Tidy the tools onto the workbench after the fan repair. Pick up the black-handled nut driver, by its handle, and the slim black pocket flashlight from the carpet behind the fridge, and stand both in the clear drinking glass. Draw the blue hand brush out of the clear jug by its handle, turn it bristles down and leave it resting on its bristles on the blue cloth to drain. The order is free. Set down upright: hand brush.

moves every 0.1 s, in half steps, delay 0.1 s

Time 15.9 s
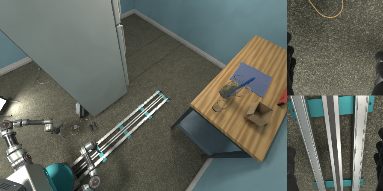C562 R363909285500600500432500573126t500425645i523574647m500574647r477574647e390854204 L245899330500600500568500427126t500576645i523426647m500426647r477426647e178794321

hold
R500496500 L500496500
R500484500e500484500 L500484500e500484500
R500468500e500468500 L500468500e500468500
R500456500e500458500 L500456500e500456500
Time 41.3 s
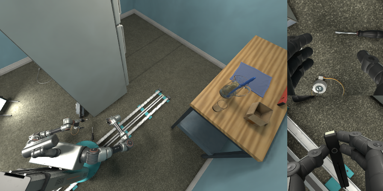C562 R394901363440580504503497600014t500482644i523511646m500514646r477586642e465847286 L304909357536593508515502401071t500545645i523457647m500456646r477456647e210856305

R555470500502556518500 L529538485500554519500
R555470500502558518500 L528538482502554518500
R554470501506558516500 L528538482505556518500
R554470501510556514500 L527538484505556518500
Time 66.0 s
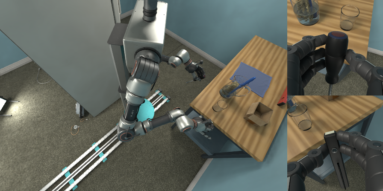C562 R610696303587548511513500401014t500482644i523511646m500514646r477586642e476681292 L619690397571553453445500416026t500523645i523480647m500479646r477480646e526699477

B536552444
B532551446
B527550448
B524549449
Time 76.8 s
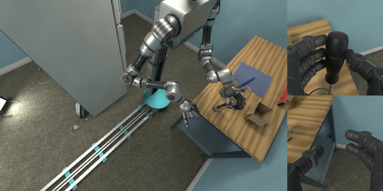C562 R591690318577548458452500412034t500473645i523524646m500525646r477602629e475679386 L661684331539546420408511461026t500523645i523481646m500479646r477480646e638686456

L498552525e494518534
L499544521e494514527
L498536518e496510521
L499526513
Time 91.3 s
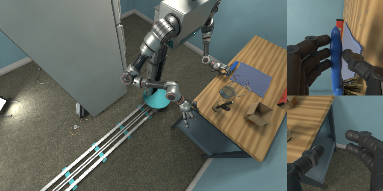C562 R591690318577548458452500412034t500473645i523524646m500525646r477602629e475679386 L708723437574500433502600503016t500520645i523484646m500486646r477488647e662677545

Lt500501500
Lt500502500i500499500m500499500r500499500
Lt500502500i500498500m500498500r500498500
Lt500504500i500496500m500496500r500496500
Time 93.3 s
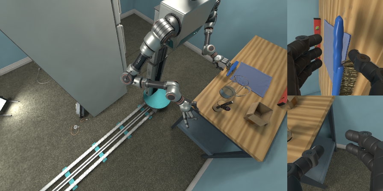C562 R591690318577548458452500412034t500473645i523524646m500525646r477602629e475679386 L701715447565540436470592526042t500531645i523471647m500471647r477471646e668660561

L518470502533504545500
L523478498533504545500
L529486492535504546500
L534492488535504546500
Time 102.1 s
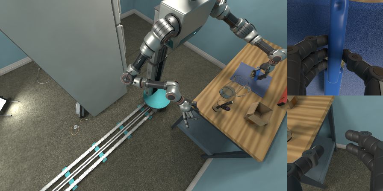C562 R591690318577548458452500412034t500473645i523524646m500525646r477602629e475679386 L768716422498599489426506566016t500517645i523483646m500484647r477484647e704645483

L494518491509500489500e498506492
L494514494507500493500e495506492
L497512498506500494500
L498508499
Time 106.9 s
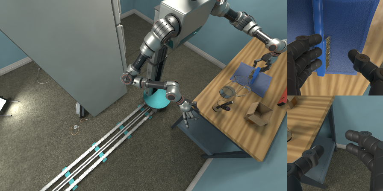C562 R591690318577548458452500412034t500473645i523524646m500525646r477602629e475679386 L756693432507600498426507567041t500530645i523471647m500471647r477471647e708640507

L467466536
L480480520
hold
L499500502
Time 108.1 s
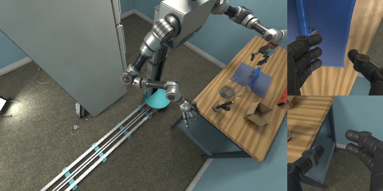C562 R591690318577548458452500412034t500473645i523524646m500525646r477602629e475680386 L748685440506600498426506567041t500530645i523471647m500471647r477471647e708636519

hold
hold
hold
hold
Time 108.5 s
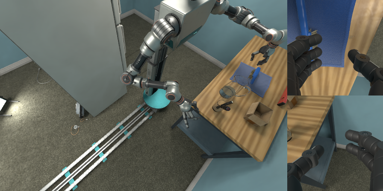C562 R591690318577548458452500412034t500473645i523524646m500525646r477602629e475680386 L748685440506600498426506567041t500530645i523471647m500471647r477471647e708636519

hold
hold
hold
hold
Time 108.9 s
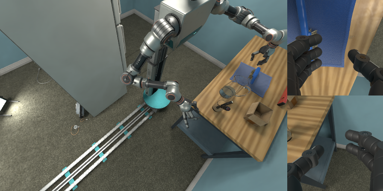C562 R591690318577548458452500412034t500473645i523524646m500525646r477602629e475680386 L748685440506600498426506567041t500530645i523471647m500471647r477471647e708636519

done
